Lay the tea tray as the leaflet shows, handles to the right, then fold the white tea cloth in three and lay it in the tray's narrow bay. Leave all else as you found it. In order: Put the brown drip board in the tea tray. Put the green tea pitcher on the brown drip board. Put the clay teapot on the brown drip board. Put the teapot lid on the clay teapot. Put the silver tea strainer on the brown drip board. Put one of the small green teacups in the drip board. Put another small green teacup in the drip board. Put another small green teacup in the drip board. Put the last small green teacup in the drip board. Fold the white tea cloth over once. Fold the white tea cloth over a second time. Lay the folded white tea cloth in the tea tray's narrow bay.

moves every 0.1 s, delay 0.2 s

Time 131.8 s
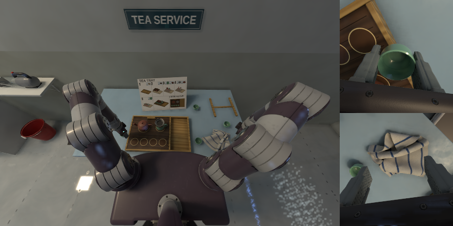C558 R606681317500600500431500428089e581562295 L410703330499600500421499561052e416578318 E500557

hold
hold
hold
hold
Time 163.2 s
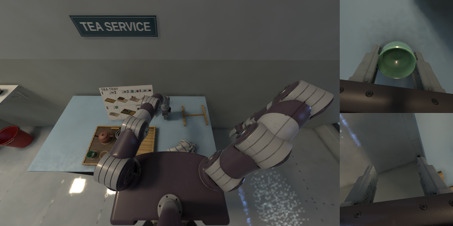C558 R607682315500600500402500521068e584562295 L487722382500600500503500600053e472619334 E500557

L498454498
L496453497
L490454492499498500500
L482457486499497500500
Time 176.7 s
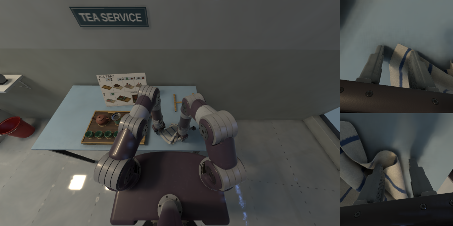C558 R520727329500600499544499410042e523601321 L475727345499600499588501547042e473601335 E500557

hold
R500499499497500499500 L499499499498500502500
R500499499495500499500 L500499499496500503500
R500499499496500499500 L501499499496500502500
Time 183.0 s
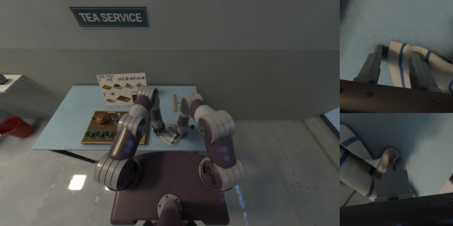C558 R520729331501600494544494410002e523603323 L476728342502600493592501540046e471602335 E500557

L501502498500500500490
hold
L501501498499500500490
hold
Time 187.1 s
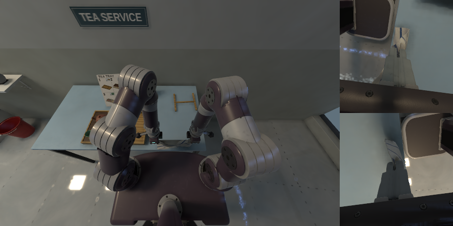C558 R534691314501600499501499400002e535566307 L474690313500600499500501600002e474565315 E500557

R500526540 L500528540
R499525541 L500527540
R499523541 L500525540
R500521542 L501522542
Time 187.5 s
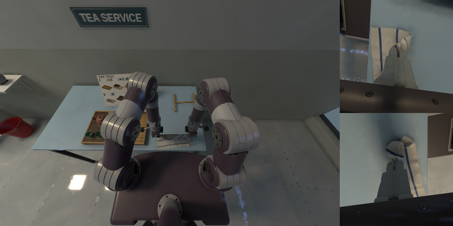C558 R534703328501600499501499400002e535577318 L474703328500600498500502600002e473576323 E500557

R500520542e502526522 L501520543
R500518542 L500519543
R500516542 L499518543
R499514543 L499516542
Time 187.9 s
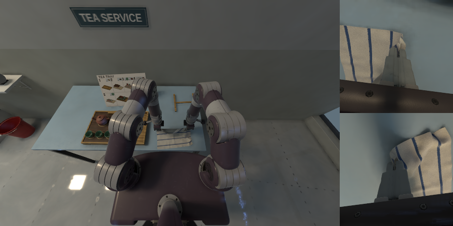C558 R534714346500600499501499400002e536589328 L475713345500600498500502600002e470588331 E500557

R499513543 L499514542
R500513542 L499514543
R500513541 L499514543
R500511537 L500512538
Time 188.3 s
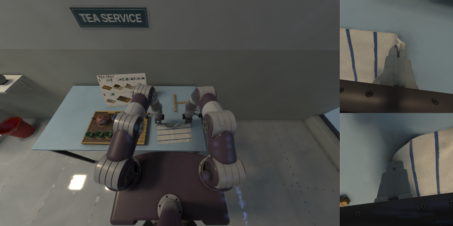C558 R534722366501600499501499400002e537605334 L474722366500600498500502600002e467605336 E500557

R500508530502500500512 L500510530502500500512e494544490
R499503517 L499505517
hold
R499498500
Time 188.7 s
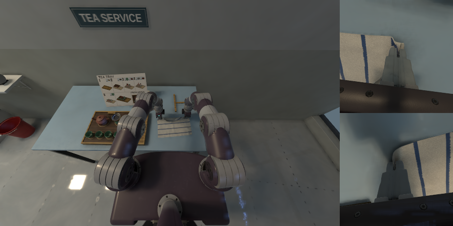C558 R534727379500600499501499400011e537615335 L475727379500600499500501600005e465617335 E500557

hold
R500499500 L500499500500500500500
hold
hold
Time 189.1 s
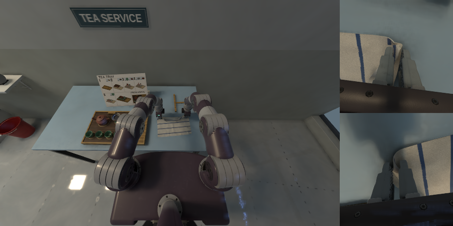C558 R534727381501600500501500400014e537617336 L474727381500600500500500600014e465620334 E500557

hold
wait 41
R500499500 L500499500501500500500
R500499508504500500500 L500500508504500500500
R500500517508500500500 L500500517508500500500
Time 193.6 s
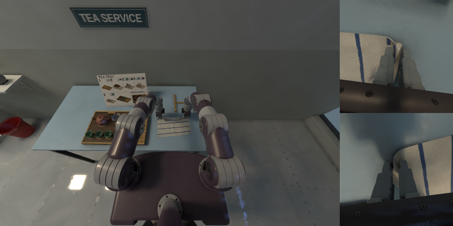C558 R534727381500600501501501400014e537617335 L474727381500600499500501600014e465620333 E500557

R500500522511500500500 L500500522511500500500
R500496522511500500514 L499496521511500500514
R499481512 L499482512
R499466502501500500516 L500467502501500500515
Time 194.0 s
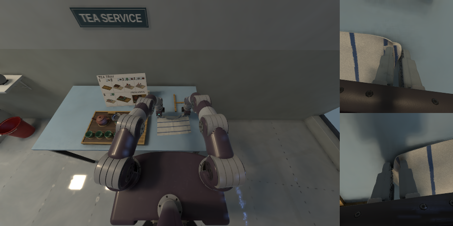C558 R534728388501599510501510401014e537618335 L474728387500600509500491600014e465621333 E500557

R500459495497500500500 L500459496497500500500
R500459492496500500509 L500459493496500500509
R500463494496500500500 L500463494496500500500
R500471495496500500500 L500471495496500501500
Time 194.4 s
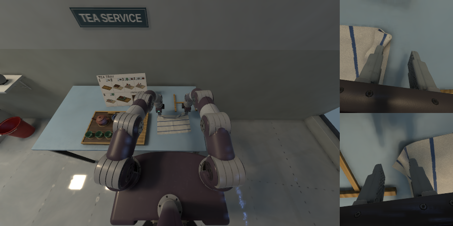C558 R534716390500599514501514401042e537607335 L474717390500599513500487599043e464611333 E500557

R500483496 L500483496
L500494498498500500500
hold
hold
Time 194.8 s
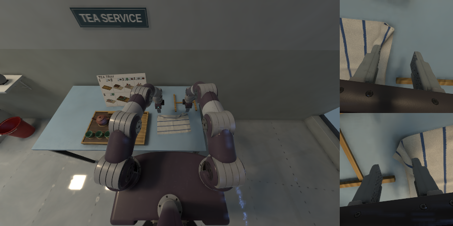C558 R534704389500600510501510400051e537597334 L474704389500600509500491600052e464600333 E500557

hold
hold
L500498498
R499498498
hold
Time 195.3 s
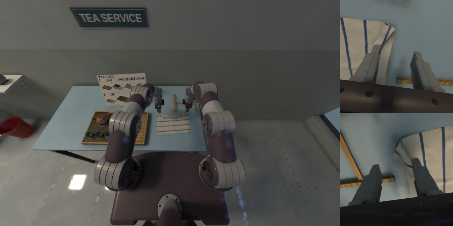C558 R534704389500600509501509400051e537597334 L474704389500600508500492600052e464601333 E500557

hold
hold
R493500490499506500500 L493500494499503500500
R485500479499512501500 L486502489498507500500
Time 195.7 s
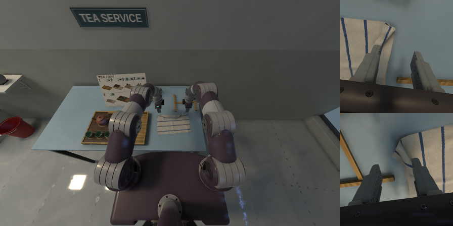C558 R534704388500600509501509400051e537597334 L474704388500600508500492600052e464600333 E500557

R476500468499518501500 L478503483496510500500
R469500460498523501500 L474503480495512500500
R466501456497526501500 L476502482496511500500
R466502455497527502500 L482502487497508501500
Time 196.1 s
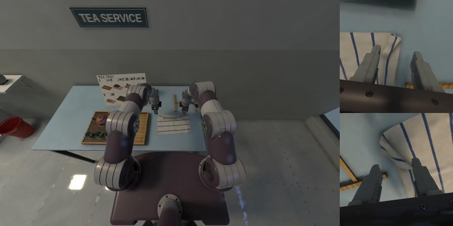C558 R526704379501600508480508402051e533593332 L467705384500600504511496599052e461599333 E500557

R466502455498527502500 L491501493498504501500
R466502454497527502500
R466501454497527502500
R467501457497526502500
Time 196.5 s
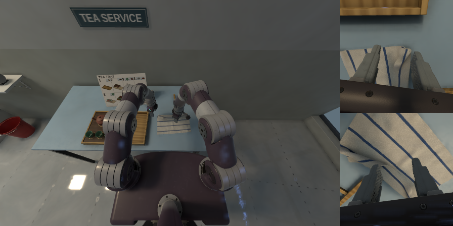C558 R512705360502600505443505418051e523587326 L461707379500600500521500598052e457598333 E500557

R473501465498521502500
R481501474498515501500
R491500485498508501500
R497500495
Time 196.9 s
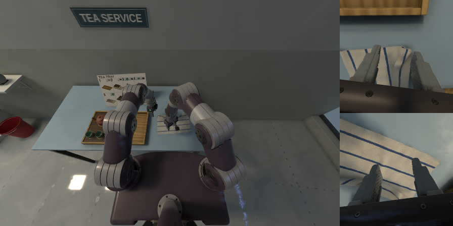C558 R498706343501600501417502444051e511584318 L461707380500600500521500598052e457598333 E500557

hold
hold
hold
hold
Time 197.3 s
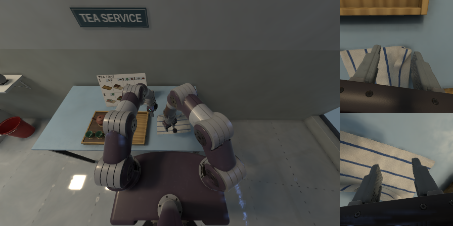C558 R497706342500600500416500446051e510584318 L461707379500600499521501598052e457598333 E500557

B501500497
B502502486
B505504472
B508505458
B511506446
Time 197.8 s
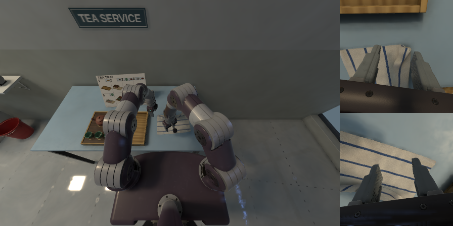C558 R497706342500600500416500445051e510584318 L461707380500600500521500598052e457598333 E500557

L501499500 B512508436
B514509430
B514509427
B514508428
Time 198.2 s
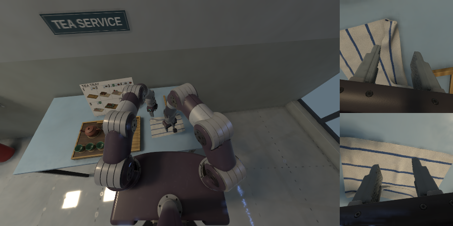C558 R497706342500600500416500445051e510584318 L461707380500600499521501598052e457598333 E500557

B513508431
B512507438
B510506448
B508505460
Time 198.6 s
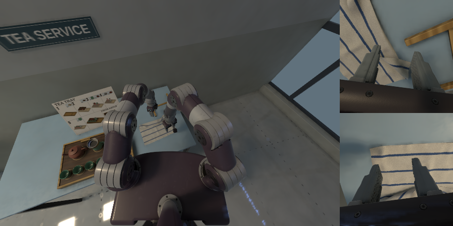C558 R498706342500600500416500445051e510584318 L462707379500600499521501598052e457598333 E500557

B505504474
hold
hold
hold
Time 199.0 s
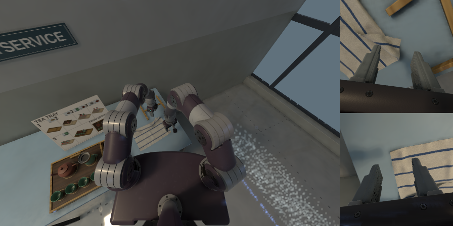C558 R497706341500600500416500445051e510584317 L461707379500600499521501598052e457598332 E500557

R501499499
hold
hold
hold
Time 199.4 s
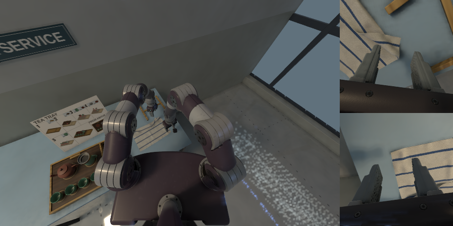C558 R497706342500600500416500445051e510584318 L461706380500600500521500598052e457598333 E500557

hold
R499508502 L503507498500500500497
R498519507500500500494 L507518498500499500494
R497530511 L510528499501499500500
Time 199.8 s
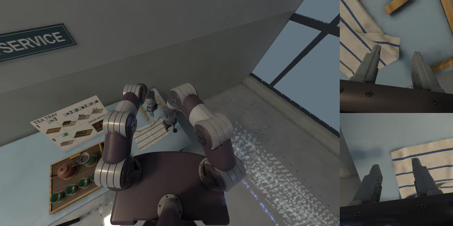C558 R497706342500600500416500445051e510584318 L461707379500600500521500598052e457598333 E500557

R497534512501501500500 L511532499501499500500
R498531508 L509530498501499500500
R499525504 L505524498
R499519501 L502518498
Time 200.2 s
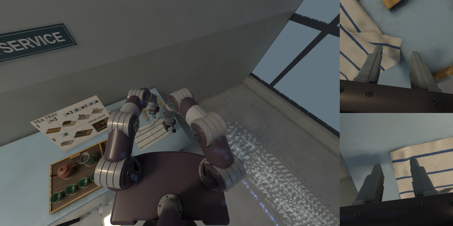C558 R496720346501600499416501446045e508599322 L465719379500600499519501598046e460610334 E500557

R500515500 L501514499
R501509499 L501507499
hold
L500499499
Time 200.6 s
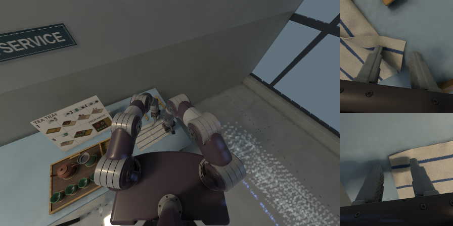C558 R496727347501600500416501446045e508605323 L466727379500600500519500598046e460616334 E500557

hold
R500499499
R500500499 L500500499
R500501499 L500501499
R500501499 L501502499
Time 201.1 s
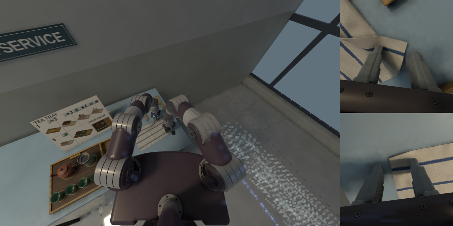C558 R496728347501600500416501446045e508606323 L466727379500600500519500598046e460617334 E500557

R500501499 L501502499
R500501499 L500501499
R500501499 L500501499
R500501499 L500501499
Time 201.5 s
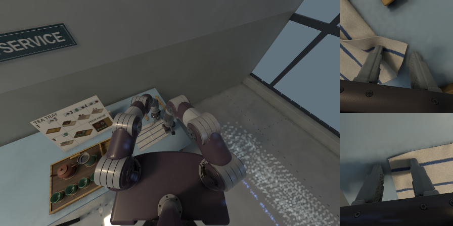C558 R496729347501600500416501446045e508607323 L466729379500600500519500598046e460618334 E500557

R500501499500500500491 L500501498501500500490
R500501499
R500500499500500500491 L500501497500500500483
R499500499
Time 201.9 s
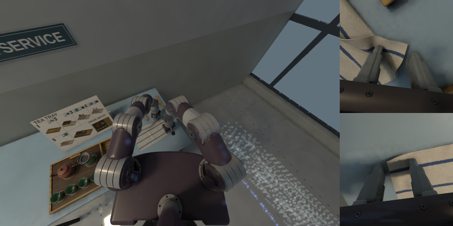C558 R496730347501600500416501446036e508608323 L466729379500600501519499598044e460618334 E500557

R499500498500500500490 L500501498500500500490
R499501498 L500501497
R499501498500500500491 L500501497500500500491
hold
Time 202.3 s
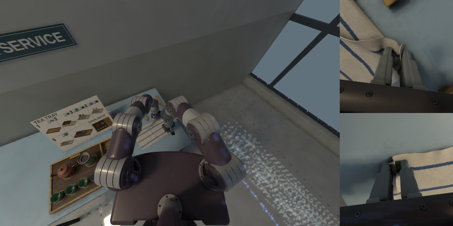C558 R495730347501600500416501446017e507608323 L466729378500600500519500598017e460618334 E500557

R500502498500500500495 L500502498
R500501497 L500501497
R500501497 L500501496
R500502498
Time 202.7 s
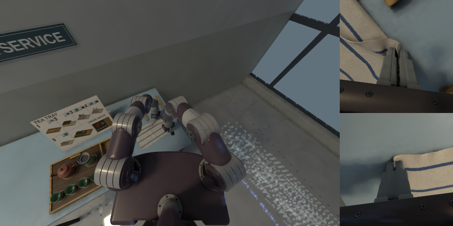C558 R494730347500600500416500446003e507608323 L466729378500600500519500598008e460618334 E500557

R500502498
hold
hold
L498500498500500500509
L497499498
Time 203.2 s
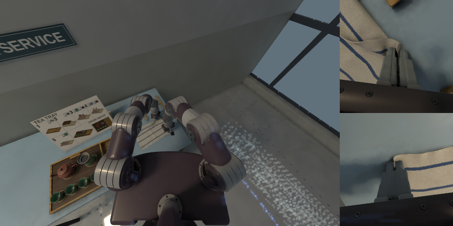C558 R494730347500600500416500446003e507608323 L466729377500600500519500598007e460617334 E500557

L495499499
L494499500
L493499501
L494499501
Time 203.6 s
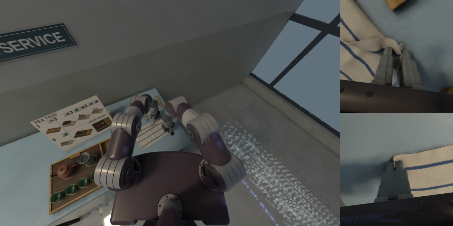C558 R494730347500600500416500446003e507608323 L464729377500600500519500598016e459617334 E500557

L496499500
hold
hold
hold
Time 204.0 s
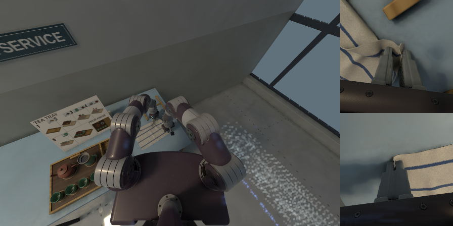C558 R494730347500600500416500446003e507608323 L462729378500600500519500598016e458617334 E500557

hold
hold
L501499500
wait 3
L500499498500500500492
L500499497500500500492
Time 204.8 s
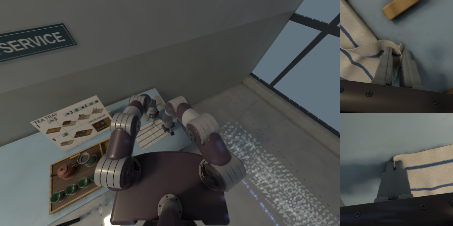C558 R494730347500600500416500446003e507608323 L462729378500600500519500598016e458617334 E500557

L500499497500500500497
hold
L500499498
hold
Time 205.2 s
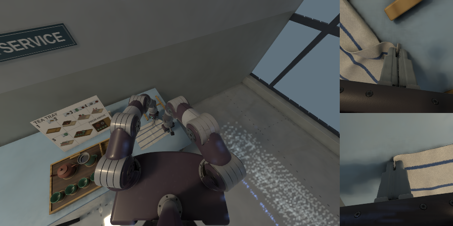C558 R494730347500600500416500446003e507608323 L462729377500600500519500598006e458617334 E500557

hold
L500499498500500500490
hold
L500500499
hold
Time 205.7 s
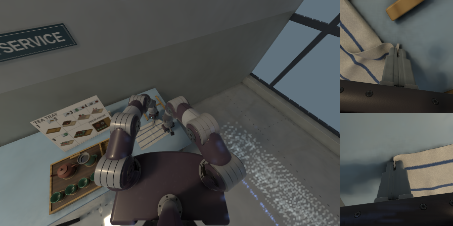C558 R494730347500600500416500446003e507608323 L462729377500600500519500598002e458616334 E500557

hold
hold
R503491496500497500500 L500487495500499500500
R505479495500494500500 L501474490
R508467494500492500500 L502462485500498500500
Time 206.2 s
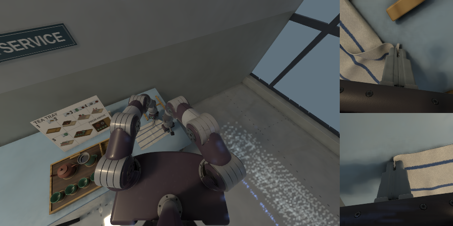C558 R494730347500600500416500446003e507608323 L462729377500600500519500598002e458616334 E500557

R511460492500490500500 L503456480
R512457490500488500500 L504454477499497500500
R512458489499488500500 L505456475499497501500
R513459488499488500500 L506458474499497501500
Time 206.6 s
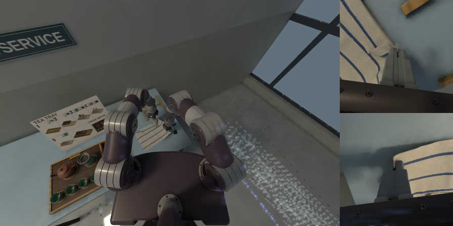C558 R497718344500600501422500437003e509595321 L463715371500600501517499599002e458599331 E500557

R514459487500487499500 L507458473499498500500
R515459486500487499500 L507458471499498500500
R515459486499487499500 L507458470499497500500
R515460486499486499500 L507460470499497500500
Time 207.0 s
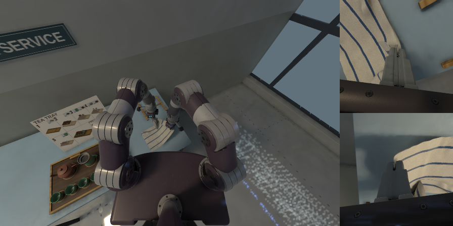C558 R502700339499600501435500424003e514577316 L465697360500600501513499599002e460580324 E500557

R515460485499486499500 L508461469499498500500
R516461483499486500500 L510463467499498500500
R517462482500485500500 L510464465499497500500
R517463480500484499500 L511466464499497500500
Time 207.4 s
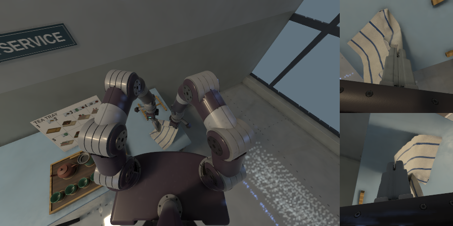C558 R509683334500600501452500412003e521561307 L468680348500600502509498600002e461563311 E500557

R518464479499484499500 L512468463498497500500
R519465477499484499500 L512470461498497500500
R519467476499484499500 L513472460499497500500
R520473472500485499500 L515476458
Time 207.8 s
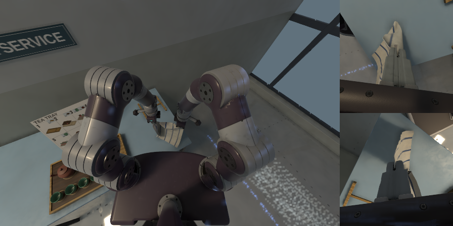C558 R517665325499600501476501403003e531545290 L473664331500600501504499600002e461547292 E500557

R521479468500488499500 L517482458499498499500
R519485470499491499500 L516487462
R514491476499493499500 L512491470499499500500
R507496488 L507495483
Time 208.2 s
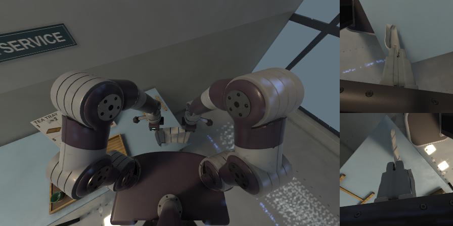C558 R524655314499600501494501400003e537539278 L478655316500600501501499600002e460542279 E500557

R502498497
hold
hold
hold
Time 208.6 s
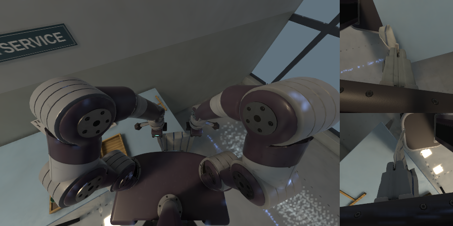C558 R528653308500600501500501400003e540537272 L482653308500600501500499600002e459540274 E500557

hold
hold
hold
hold
